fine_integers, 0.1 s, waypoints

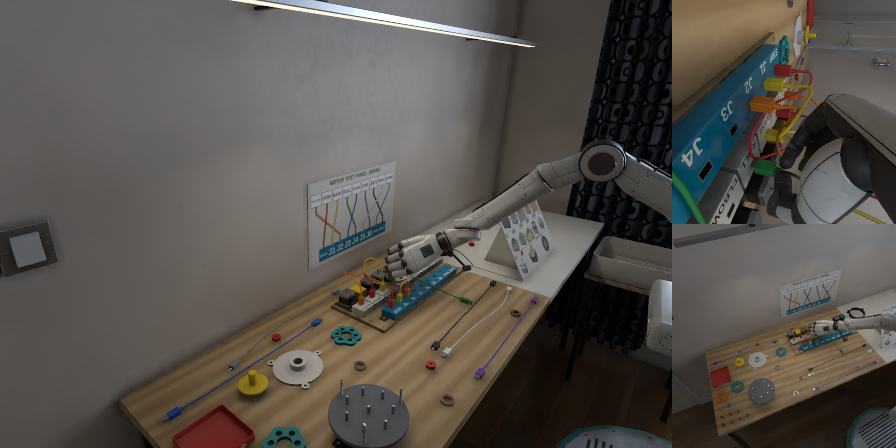R 896 193 78, 80 -4 -59, 7 100 3, 0, tips 25 53 155, 26 80 157, 9 61 105, -14 57 93, -30 55 85. Base. Camera 299 1305 717, 56 -75 -35, -80 -60 1
89569,19312,7763,924,22036,-71,0,2456,5282,15453,2613,7984,15674,908,6146,10513,-1404,5746,9315,-3016,5536,8465,0,0,0

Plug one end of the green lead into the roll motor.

89623,19268,7498,921,22032,-66,0,2456,5522,15449,2657,7476,15677,897,6156,10497,-1417,5805,9262,-2975,5539,8463,-12,-17,-1
